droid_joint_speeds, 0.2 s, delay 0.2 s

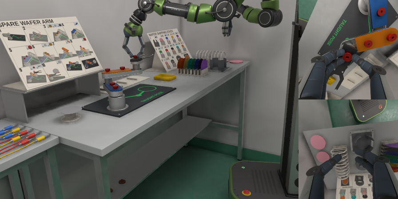R joints 40 -14 131 -38 -99 -121, 263 -462 229, 0 0 -100, 37 93 0, 31, tips 0 -25 145, 12 24 146, -12 24 147. L joints 2 28 75 -8 -64 -168, 705 257 210, 0 0 -100, 97 22 0, 16, tips 0 17 145, 12 -16 146, -12 -16 146. Torso joints 816. Base. Camera 299 1546 403, 25 -92 -30, -97 -24 -6

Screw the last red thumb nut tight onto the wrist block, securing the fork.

[0.00, 0.00, 0.00, 0.00, 0.00, 0.00, 0.75, 0.000, 0.000, 0.000, 0.000, 0.000, 0.000, 0.000, 0.000, 0.000, -0.17, 0.14, -0.22, -1.10, -0.46, 1.84, 0.85, 0.000, 0.022, 0.006, 0.000, -0.022, 0.005, 0.000, -0.023, 0.006, 0.000, 0.000, 0.000, 0.00]
